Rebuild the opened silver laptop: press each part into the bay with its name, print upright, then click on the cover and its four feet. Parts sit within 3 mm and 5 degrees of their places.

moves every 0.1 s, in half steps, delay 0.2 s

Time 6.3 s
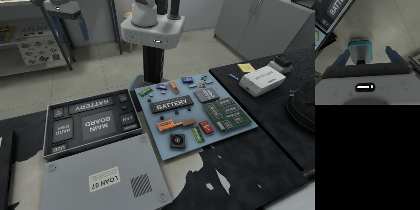C549 R415581417500600500404500528110e460464472

hold
B502500505
B506500516
B512500534
R501500496 B517501555
R503500497 B522502573
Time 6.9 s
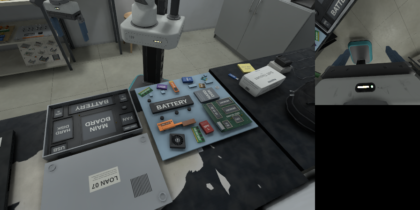C549 R416581413500600500404500526110e461464469

B526503587
B528504596
R501500498 B528505599
B526506595
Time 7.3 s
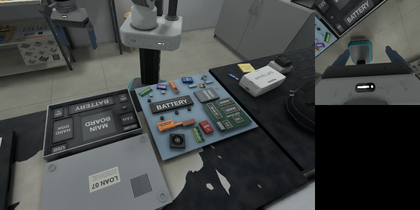C549 R432581393500600500401500510110e466464455

B523508580
B518509561
B512511537
R497500501 B505513513
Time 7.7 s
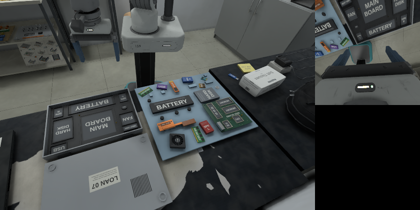C549 R458581372500600500401500486110e476464442

R495500502
hold
hold
hold
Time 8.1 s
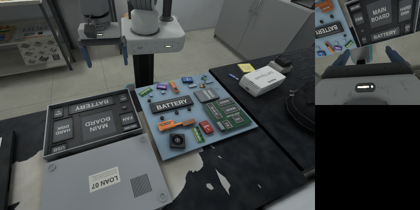C549 R459581371500600500401500485110e477464440

R510494497 B500500500
R526488493500500500460
R559490480500498500460
R588496472500498500460
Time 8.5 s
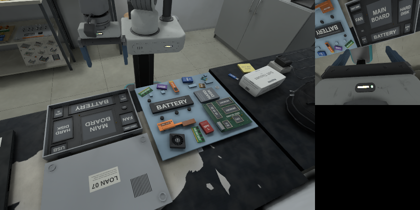C549 R463580369500600500401500485106e478464439

R608498469500496500460
R614502465500496500460
R612502464500496500460
R612500466499496497460
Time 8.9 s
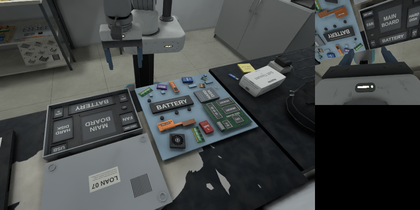C549 R484580363499600500402500482070e484465437

R612500464499494497460
R612500464501494498468
R614500465500494500500
R614500465
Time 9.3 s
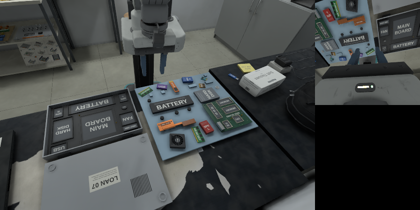C549 R504580357500600501402500479038e493468431

R612500466498496499500
R610500465499494497500
R612500466501494498500
R612502464501494498500
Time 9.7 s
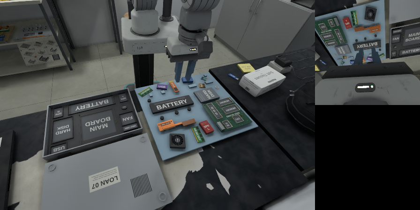C549 R529580348500600500403500475024e503473424

R612506466
R607514466498496499500
R597540471498494499500
R583568474
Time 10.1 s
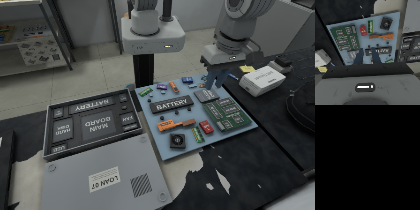C549 R552582341500600500404500472024e514481417

R559594480501494498500
R542604486
R526612493498494499500
R517612496498496499500
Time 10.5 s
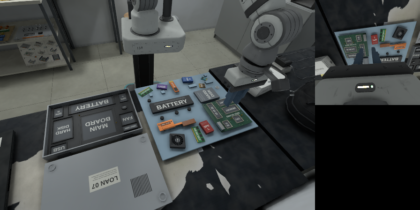C549 R563601337500600501405500468024e524494408

R510600497
R503582497
R500556500
R499534502
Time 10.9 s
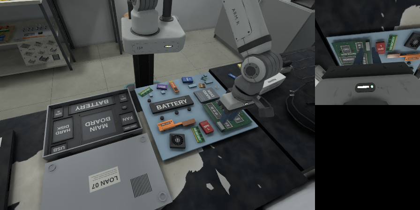C549 R565618337500600500406500467024e529505402

R500514500
R500504500500498500500
R500500500
hold
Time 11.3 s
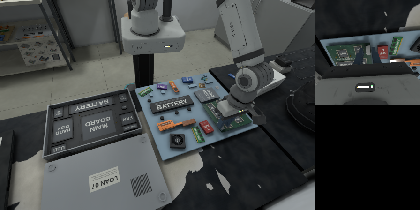C549 R565623337500600500406500467024e529508400

R499500502
R497508501
R497516503
R497516503
R497510501
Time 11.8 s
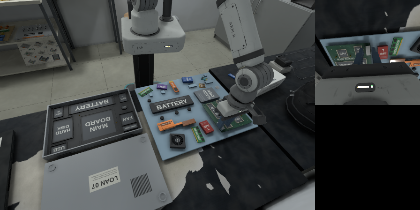C549 R565624337500600500406500466024e529508400

hold
hold
R500498500500500500476
hold
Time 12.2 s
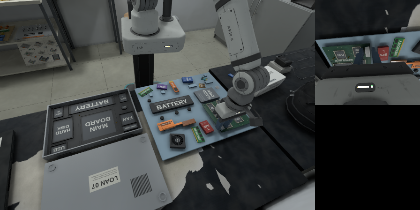C549 R564626337500600500406500466024e529509400

hold
hold
R500500500
hold
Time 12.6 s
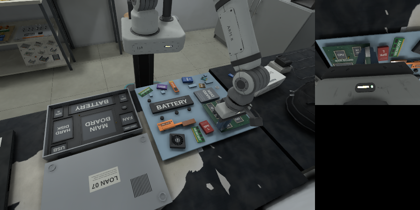C549 R564626337500600500406500466013e529509400

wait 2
R500484500
R496470500
R467460496
R432464493
R406474489
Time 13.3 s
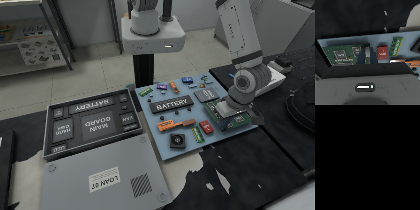C549 R562622337500600500406500466013e528506401

R393486489
R388496489
R387498489
R387500489
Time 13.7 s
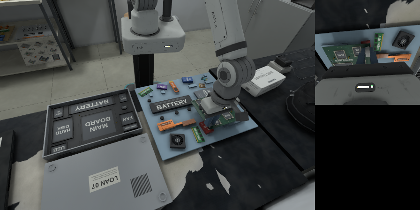C549 R542618335500600500406500466013e516499400

R387498489
R387498487
R388498489
R388500489
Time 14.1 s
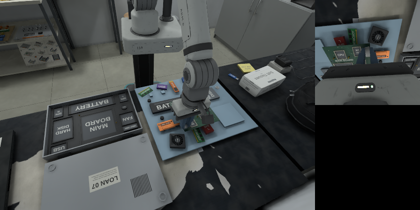C549 R522618333500600500406500466013e504496398

R387500489
R387500489
R387498489
R388498489
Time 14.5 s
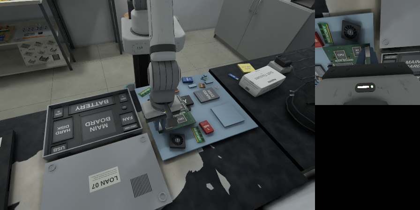C549 R496618330501600500406500466013e491496397

R388498489
R388500489
R387500489
R387500489
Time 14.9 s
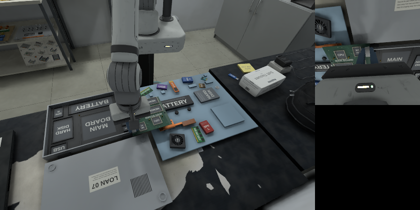C549 R476618328501600500406500466013e479497396

R388498489
R390502490
R393506489
R407512490
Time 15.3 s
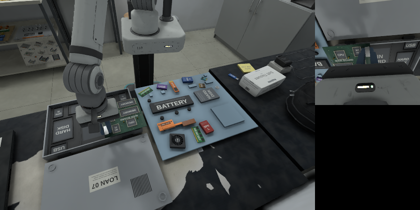C549 R450619325501600500406500466013e467501395

R427518494
R456522496
R477520498
R494512500
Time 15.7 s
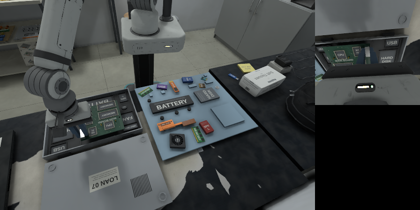C549 R436622324501600500406500466013e458507393

hold
hold
hold
R500508500
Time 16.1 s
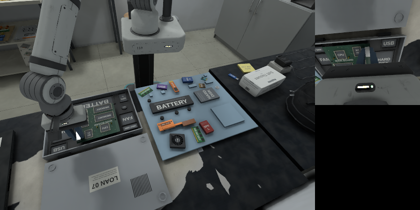C549 R434624324500600500406500466013e458509393

R501516498
R501520498
R501516498
R500510500
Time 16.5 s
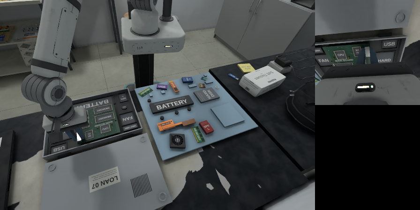C549 R434627323500600500406500466013e458510392

R500508500
R499508502
R499512502
hold
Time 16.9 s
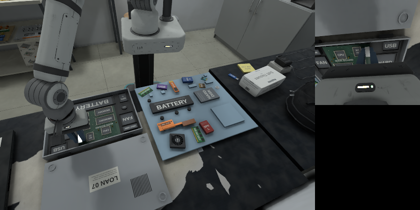C549 R434629323500600500406500466013e457512391

hold
R500504500
R500500500500500500510
R500500500500500500506
hold
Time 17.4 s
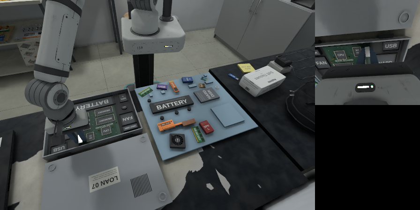C549 R434629323500600500406500466019e457512391

hold
R499496502
R499482502
R504466501500500500521
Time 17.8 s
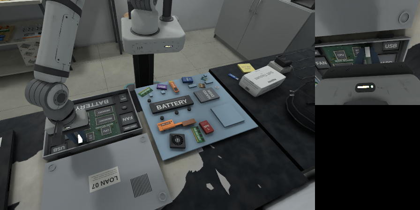C549 R434629323500600500406500466019e457512391

R528454500
R558456501
R588466499500502500500
R606482502500504500500
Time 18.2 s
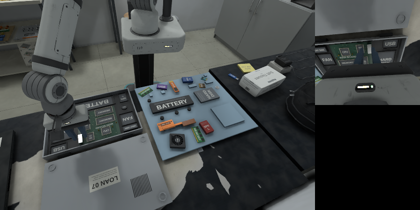C549 R441620323500600499406500466036e461506394

R615494501
R615498501500504500500
R614500503501504498500
R614500503501504498500
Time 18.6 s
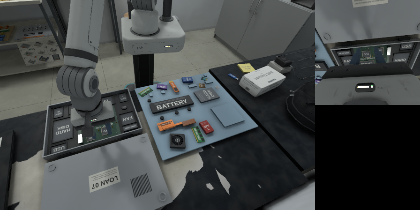C549 R461619324500600499405500469040e473501394

R615500501500504500500
R617500502500504500500
R617500502501504498500
R615500501501504498500
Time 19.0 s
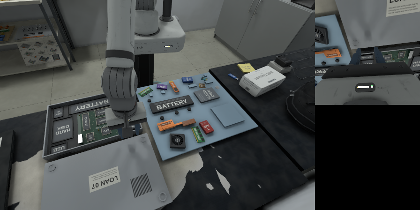C549 R485619324500600500404500471040e486500394

R615500501500504500500
R614500503500504500500
R615498501500504500500
R613498501501504498500
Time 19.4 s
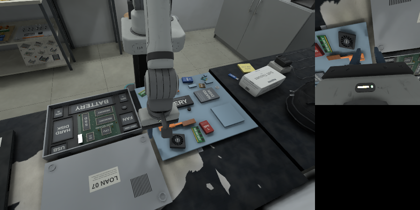C549 R508619324500600500403500474040e499501394

R614502503501504498500
R610506504
R595512502500502500500
R577518502
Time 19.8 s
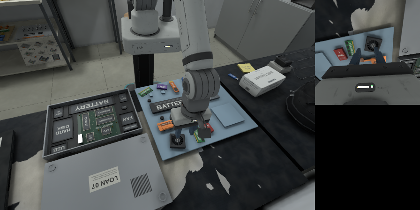C549 R534619325500600500403500477040e511504395

R549522502
R523520500
R507512498
hold
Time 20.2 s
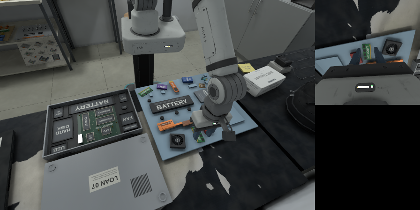C549 R543623325500600501403500477040e517509394

hold
hold
R499510502
R499520502
R499526502
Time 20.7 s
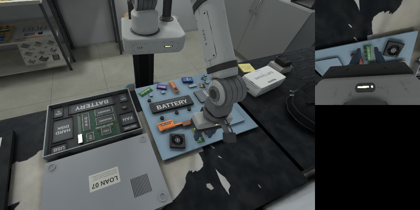C549 R543624324500600500403500477040e517510393

R500522500
R500514500
R500508500
R500504500
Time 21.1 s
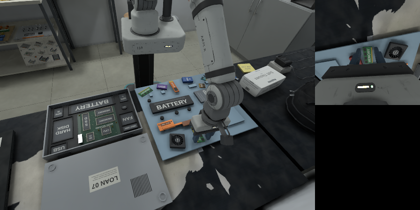C549 R543629325500600501403500477040e518513392

hold
R500500500500500500484
hold
hold
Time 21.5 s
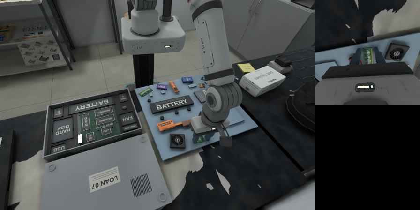C549 R543629325500600500403500477039e518513392

hold
hold
hold
R500482500
R496466500500502500500
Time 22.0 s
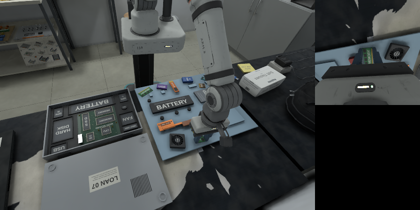C549 R543629325500600500403500477029e518513392

R474452505500506500500
R448454512500512500500
R416466517500528500500
R395484522500542500500
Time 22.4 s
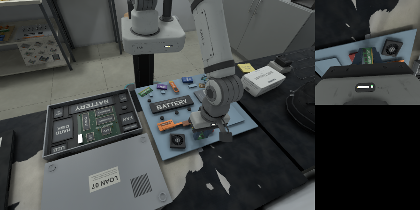C549 R538622326500600500402500481029e514506395

R384496522500552500500
R384498522500554500500
R386498525500556500500
R386500525502556501500
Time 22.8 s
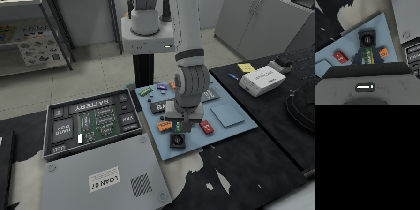C549 R513620331501600500402501519029e502498397

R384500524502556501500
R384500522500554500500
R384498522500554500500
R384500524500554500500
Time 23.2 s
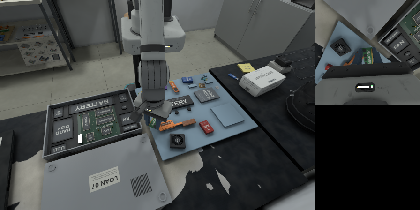C549 R493620335501600500414501552029e490494398

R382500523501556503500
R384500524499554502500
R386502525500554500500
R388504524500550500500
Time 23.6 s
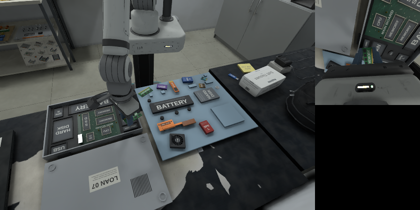C549 R469620340501600500440501580029e477492401

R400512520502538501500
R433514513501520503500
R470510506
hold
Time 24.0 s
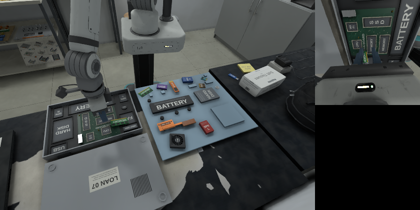C549 R450622344501600500464500593024e466493402

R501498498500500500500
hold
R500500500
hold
